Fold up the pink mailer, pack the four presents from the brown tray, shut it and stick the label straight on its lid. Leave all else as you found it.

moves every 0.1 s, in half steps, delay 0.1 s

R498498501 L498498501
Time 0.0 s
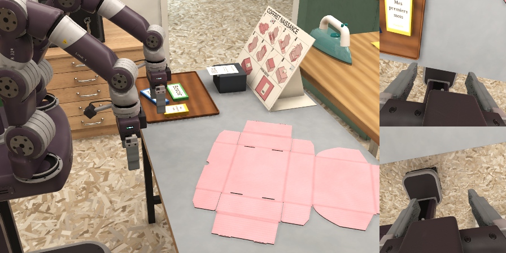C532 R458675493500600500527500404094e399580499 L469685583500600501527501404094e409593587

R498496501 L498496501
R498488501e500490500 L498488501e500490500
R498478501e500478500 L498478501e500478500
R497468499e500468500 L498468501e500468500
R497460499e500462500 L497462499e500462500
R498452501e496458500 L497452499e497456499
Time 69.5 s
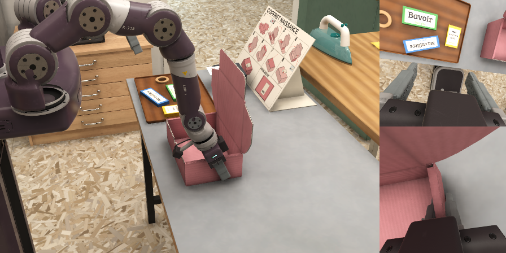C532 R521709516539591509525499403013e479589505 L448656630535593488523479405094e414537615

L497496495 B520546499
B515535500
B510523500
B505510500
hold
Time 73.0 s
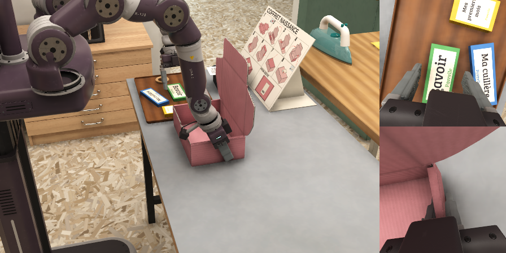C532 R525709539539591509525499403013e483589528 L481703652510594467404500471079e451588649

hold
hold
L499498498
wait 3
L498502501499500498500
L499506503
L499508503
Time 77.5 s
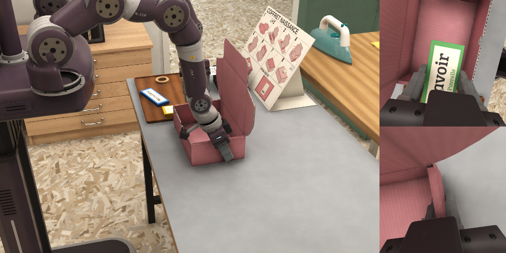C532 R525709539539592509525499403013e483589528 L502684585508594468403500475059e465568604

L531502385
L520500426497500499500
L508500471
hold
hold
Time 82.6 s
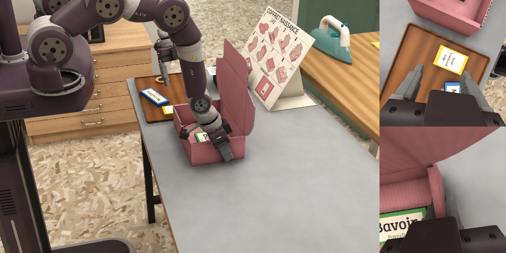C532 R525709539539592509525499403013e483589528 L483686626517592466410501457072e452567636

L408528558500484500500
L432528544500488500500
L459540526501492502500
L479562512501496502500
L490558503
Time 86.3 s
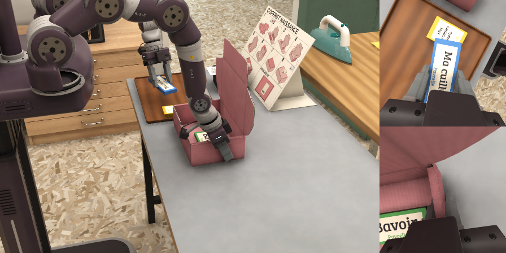C532 R525709540539592509525499403013e483589528 L471692635520592465413500451049e446572646

L594458423499522498500
L587462418499520498500
L575474406497518499500
L561486393497514499500
L548494383499508498500
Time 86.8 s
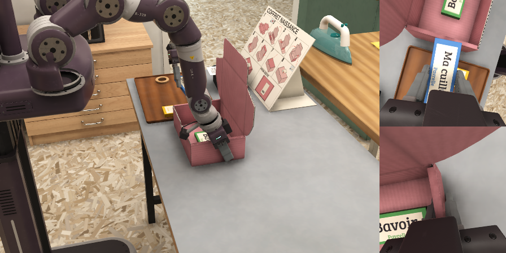C532 R525709539539592509525499403013e483589528 L494684614512592462405499468049e458568626

L538500377499506498500
L535504374499506498500
L532504378499506498500
L530504388497506499500
L526506403
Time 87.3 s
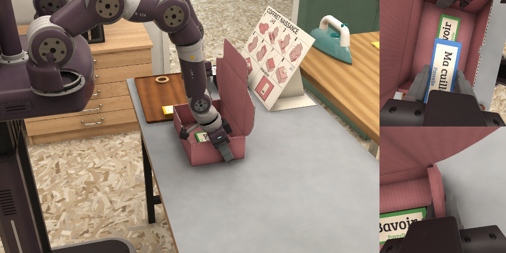C532 R525709539539592509525499403013e483589528 L504685582510592462404500474049e465570603

L520516430497502499500
L511524459499502498500
L505536482
L500548491
L502552486
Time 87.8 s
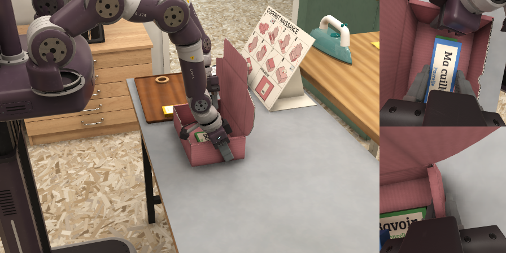C532 R525709539539592509525499403013e483589528 L508692569509592461403500476049e468577592

L506546475
L506540471
L504536471
L503530483
L499524494
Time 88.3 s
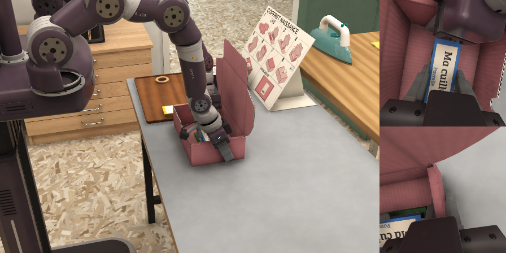C532 R525709539539592509525499403013e483589528 L510703562509592461403500476049e470589588

L498512501
L496504502
hold
hold
hold
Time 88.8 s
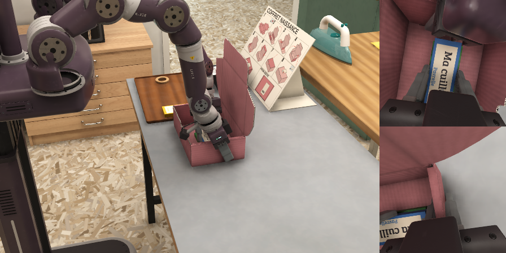C532 R525709539539592509525499403013e483589528 L510706562510591461403500476049e471592587

hold
hold
L495500503
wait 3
L496500502500500500530
hold
L498498501
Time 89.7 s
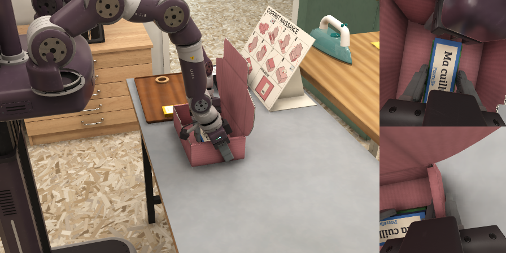C532 R525709539539592509525499403013e483589528 L510706562510591461403500476072e471592588

hold
hold
hold
L497470499
L497420499
L497398504
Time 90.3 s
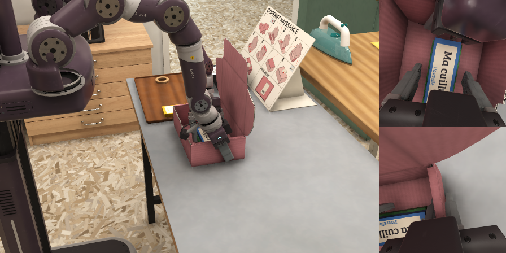C532 R525709539539592509525499403013e483589528 L510704562510591461403500476079e470590588

L495414507500498500500
L489442519500494500500
L486464536498490501500
L480482565499482503500
L472492598501470502500
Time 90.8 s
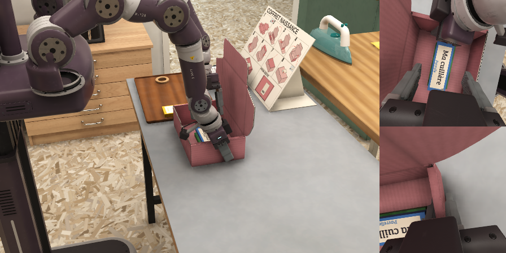C532 R525709539539592509525499403013e483589528 L508686566512591461404501471079e466572591

L464496618500464500500
L458496625500462500500
L459498627501462502500
L460498624501462502500
L460500615503460501500
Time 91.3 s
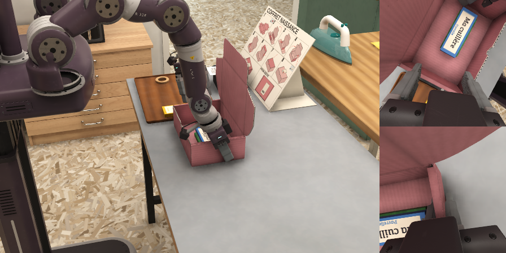C532 R525709539539592509525499403013e483589528 L500684595523591466418500443079e462567610

L461502599502454499500
L464506573500448500500
L468510544501446502500
L473514522501446502500
L475514508503446501500e491508482
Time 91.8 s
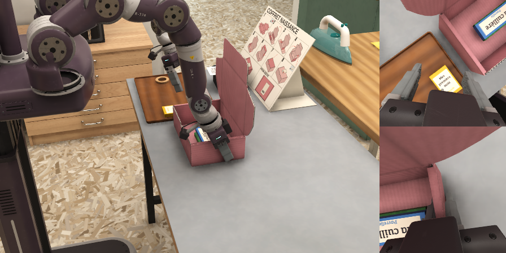C532 R525709539539592509525499403013e483589528 L491686618535591478449500414079e454566623

L478514500502446499500
L476516496500446500500
L475520494500446500500
L475526494501444502500
L478544495501452502500
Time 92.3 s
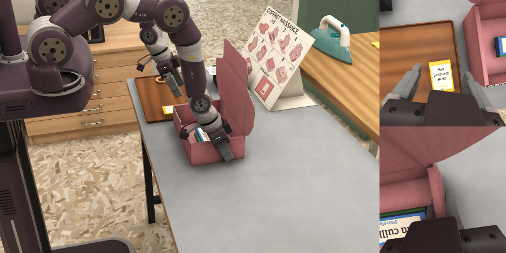C532 R525709539539592509525499403013e483589528 L485690618541591498496500400079e452569616

L485566496502466499500
L488562499502480499500
L493532499
hold
L497498499
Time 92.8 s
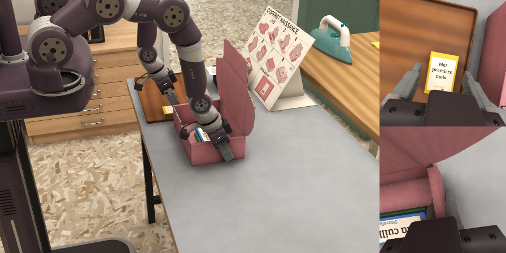C532 R525709539539592509525499403013e483589528 L482703618540591510523500403079e456581611

hold
L500500500
L503502501
L503506501
L501514502
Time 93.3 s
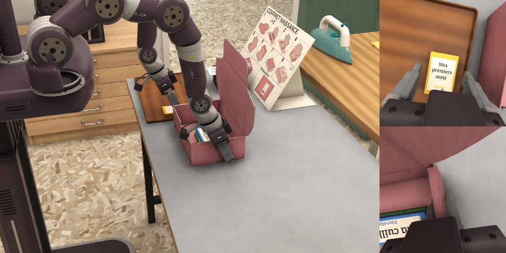C532 R525709539539592509525499403013e483589528 L482703618540591510523500403079e456581611

L498518501
L497516499
L499508498
hold
hold
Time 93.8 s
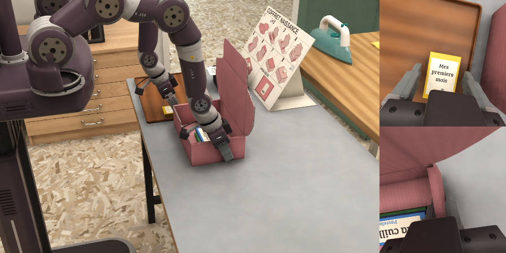C532 R525709539539592509525499403013e483589528 L483707618540591510523500403079e457585611

hold
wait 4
L500500500498500501472
hold
hold
L497492499
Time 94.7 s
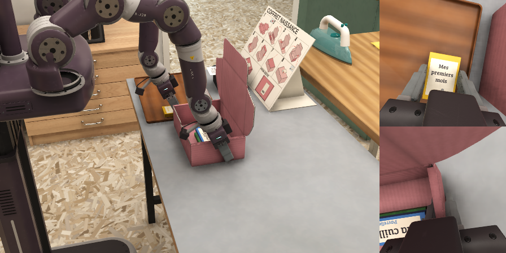C532 R525709539539592509525499403013e483589528 L483708618539592509523500403059e457585611

L497464499499502498500
L500434500499506498500
L505430502500522500500
L512442501500540500500
L517460503500550500500
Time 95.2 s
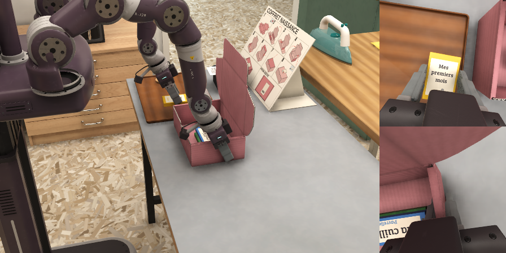C532 R525709539539592509525499403013e483589528 L483696618540591504512500401059e454575612

L519470502500554500500
L517476503500554500500
L515478504500554500500
L514478502500554500500
L515478499499554498500
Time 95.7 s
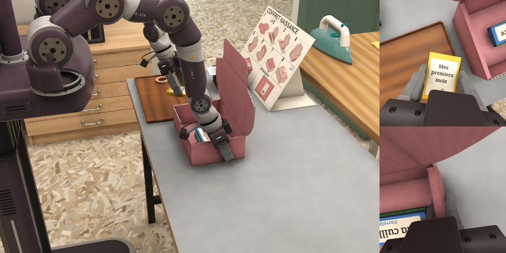C532 R525709539539592509525499403013e483589528 L488689619538591485464500407059e453568621

L516480492499554498500
L516482488499554498500
L519482475500554500500
L520482459500552500500
L527488427500546500500
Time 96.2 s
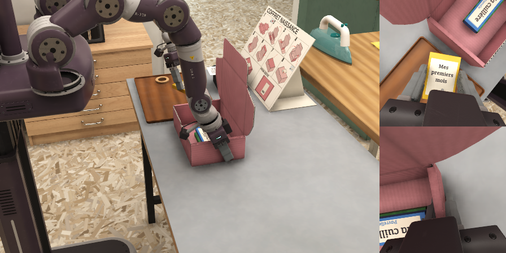C532 R525709539539592509525499403013e483589528 L493684615526591469424499435059e456566625

L531496398499536498500
L533500380499530498500
L533502375499526498500
L532502378499524498500
L531502381499522498500
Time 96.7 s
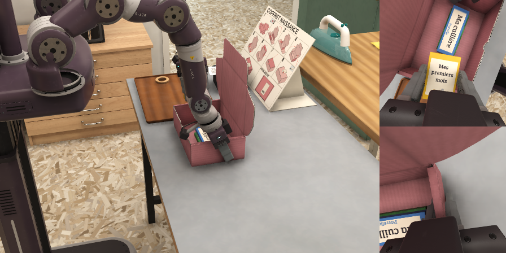C532 R525709539539592509525499403013e483589528 L502684588516591462408499460059e463568608

L528502389499520498500
L524504404499518498500
L518514431497514499500
L510528457497508499500
L507550477
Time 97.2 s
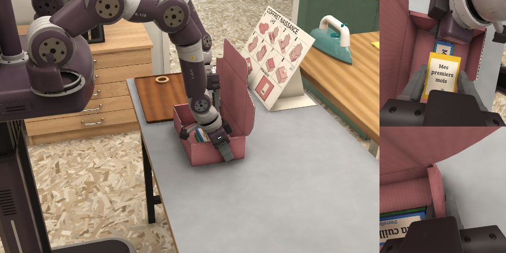C532 R525709539539592509525499403013e483589528 L509687564509591460403499476059e467574590

L503568488
L499560494
L497538499
L498516501
L496506502
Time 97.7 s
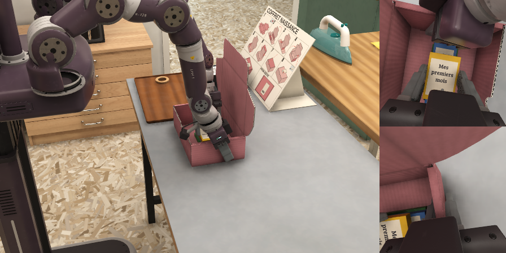C532 R525709539539592509525499403013e483589528 L510700561509591460403499476059e470587588

hold
hold
L498498501500500500518
hold
hold
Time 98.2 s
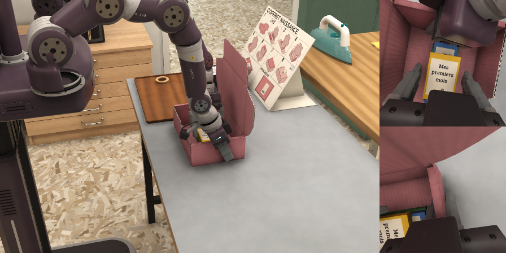C532 R525709539539592509525499403013e483589528 L510701561510591460403500476077e470588588

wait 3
L496490500
L496452502
L497414504
L496416511
L491446522500498500500
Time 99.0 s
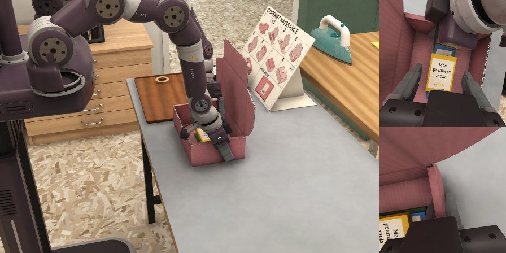C532 R525709539539592509525499403013e483589528 L510689562510591460403500476077e468579588

L484474550501496502500
L476488578501492502500
L467494602503490501500
L464496618503488501500
L463498625503488501500
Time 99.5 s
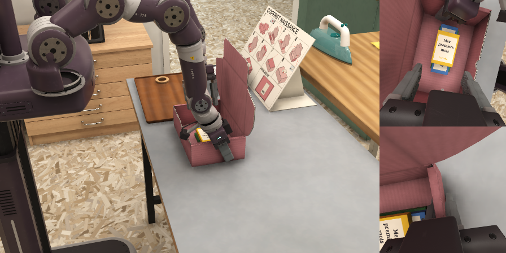C532 R525709539539592509525499403013e483589528 L504684580512591461405500470077e465570598

L462498627503488501500
L462498627503488501500
L460500624503486501500
L457502623504486503500
L454506625504486503500
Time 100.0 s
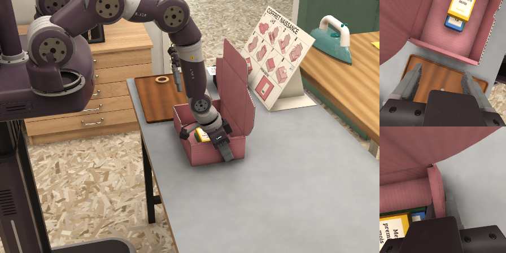C532 R525709539539592509525499403013e483589528 L495684613516592464409500459077e460567621

L451512624504484503500
L448514623504482503500
L448516621504482503500
L447516619504482503500
L447518619504482500500
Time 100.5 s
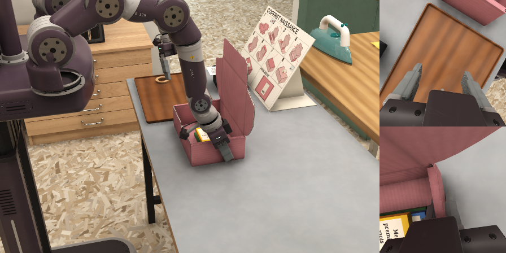C532 R525709539539592509525499403013e483589528 L482687645520593468416499446077e449570642

L448518618504482500500
L448516618504484503500
L449516616504484503500
L460520591504486503500
L472528560504490503500
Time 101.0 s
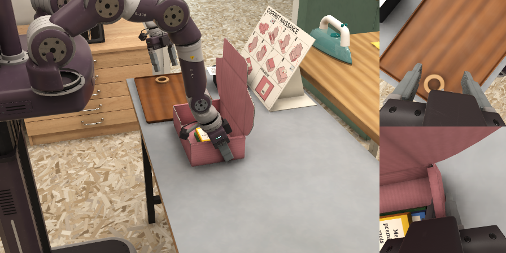C532 R525709540539592509525499403013e483589528 L469692675523593472425499434077e436579659

L484548532503494501500
L492562515
L495546504
hold
hold
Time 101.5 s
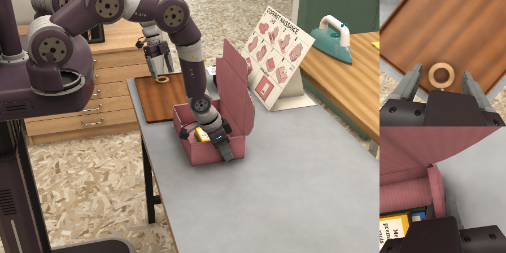C532 R525709540539592509525499403013e483589528 L466704682523594474428499431077e433591664

hold
L499498498
hold
L499502498502500499500
L497508499
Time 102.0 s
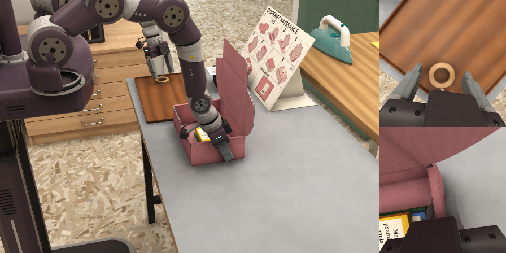C532 R525709540539592509525499403013e483589528 L466704682524594474428499431077e433591664

L495514498503498501500
L495518498
L499518498
L499516498
L499510498
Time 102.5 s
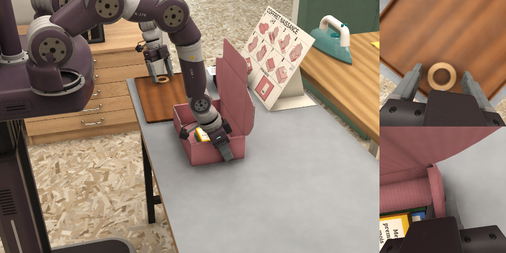C532 R525709540539592509525499403013e483589528 L466708682523594476428500430077e433595664

hold
hold
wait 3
L498496496
hold
hold
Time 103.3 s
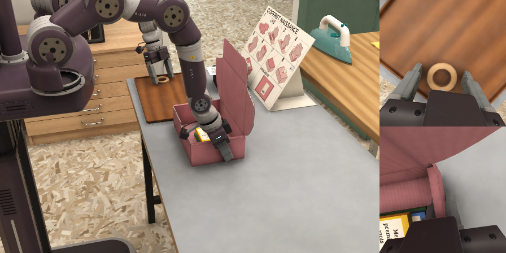C532 R525709540539592509525499403013e483589528 L466709682523594476428500430077e433596664

hold
R499498498499500498511 L498498496499502498469
R498492496502500495500
R490458494507500479500
R484422490517502463500 L499492498
R481402483528504462500 L497462499
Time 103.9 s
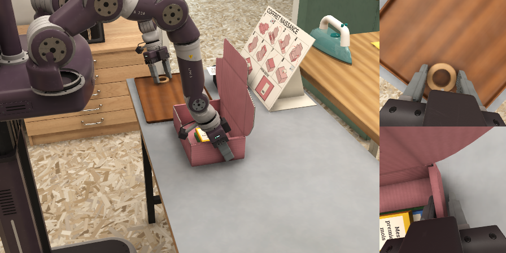C532 R524706539545589511525499403024e482587528 L466709682524594475428500431056e433596664

R482398476535502472500 L498434496
R487410464543500492500 L503434488
R494424456545496511500 L510450471
R504434449544490526500 L524464444
R510442446537484531500 L536470418
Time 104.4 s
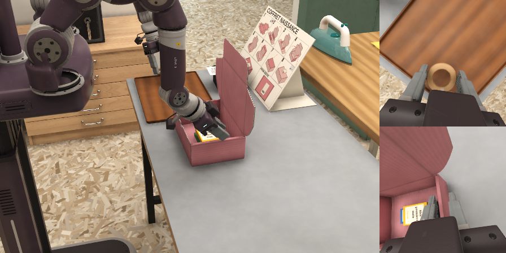C532 R521681533558573536524527407024e478571511 L467697679524594476428501431056e433584662

R514454451526470521500 L542474398
R515460457517456507500 L546472384
R515468466509448496500 L548470379
R514474473503448488500 L550470378
R515478481498448483500 L550470378
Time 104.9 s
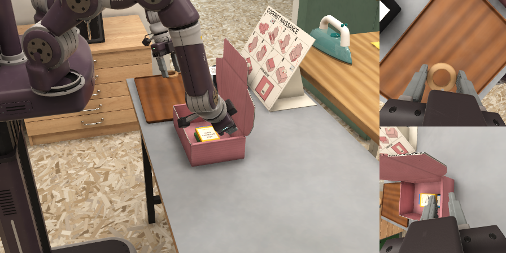C532 R524669522532569565545549425024e480565490 L478690653524594476428501431056e445572647

R515482486498450479500 L548472379
R514484489498452477500 L548474379
R515484490497452475500 L547478377
R516484492497452475500 L544486374
R517486494498452477500 L540494372
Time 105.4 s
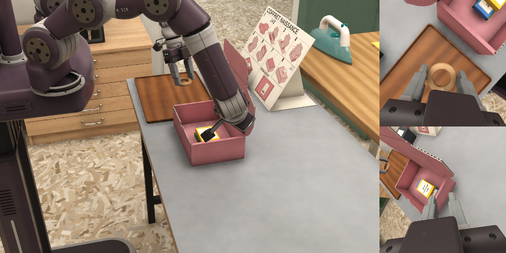C532 R528665518513566574581535454024e483569486 L492684622524594476428501431056e455564625

R519486498498452477500 L539498374
R523486502498452477500 L538502373
R528488507498452477500 L536504373
R533490513497452475500 L538502373
R538490519497452475500 L536502376
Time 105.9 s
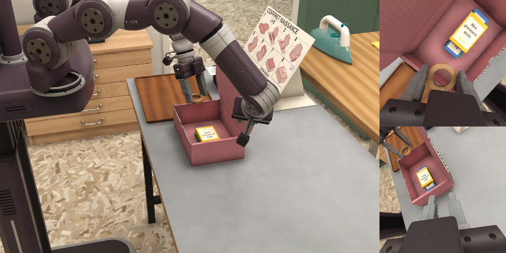C532 R534662517493567574599515495024e488577487 L502684588524594476428501431056e462565600

R537490522498456477500 L535504383497500499500
R523494515497474486500 L527510414
L517520447
L507542474
R495496503502500499500 L502562490
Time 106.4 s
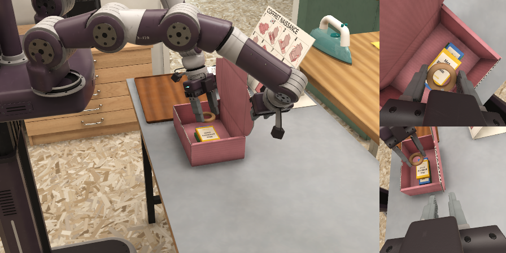C532 R542661520482571568597501525024e492587491 L510687563523594476428500431056e465571582

L501558497
L500542500
L501520502
hold
hold
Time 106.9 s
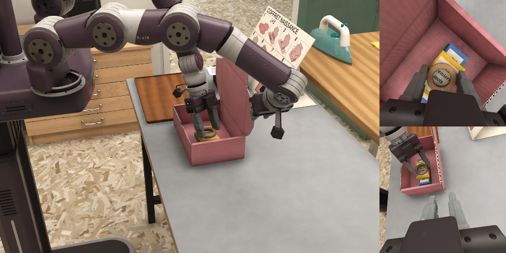C532 R542661521482570569597500525024e492587491 L511699561524594475428500431056e467582581

hold
hold
hold
L495500503
L494500505
R497496504
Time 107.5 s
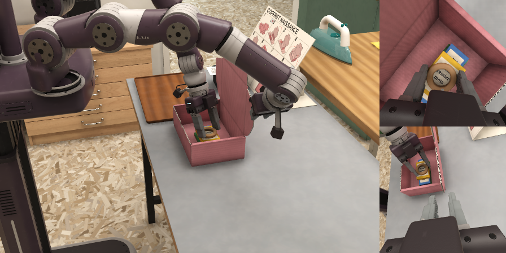C532 R542661520482570569597500525024e492587491 L511699561524594475428500431056e467582581

hold
hold
hold
L496500502500500500514
hold
hold
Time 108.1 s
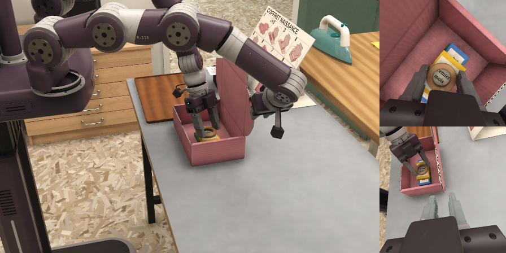C532 R542660521482570569597500525024e492587491 L510700562524594475428500431069e467582581

hold
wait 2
L496482502
R496498502 L496444502
L495418504
L494428514497502499500
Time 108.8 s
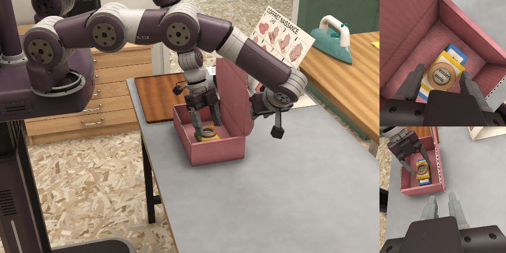C532 R542661521482570569597500525024e492587491 L511695562524594475428500431070e467578581

L491450531495506498500
L489464559494510496500
L488466581491514495500
L485466598488516494500
L483464608486518494500
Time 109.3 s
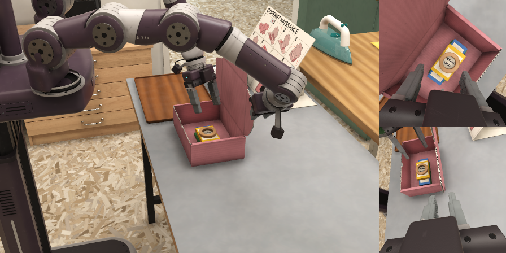C532 R542661521482570569597500525024e492587491 L509681573525592470423499436070e463565592

L483462611485518492500
L484462610487518491500
L485460612488518493500
L486462609486520494500
L486462609486520494500
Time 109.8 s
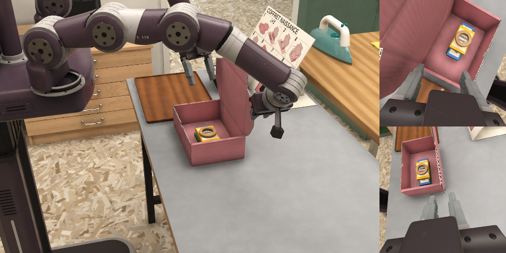C532 R542660521482570569597500525024e492587491 L506671601525585454414498449070e458561617

L491464600488518493500
L504470578488518493500
L528476549485520492500
L559478525482524491500
L564482509482524491500
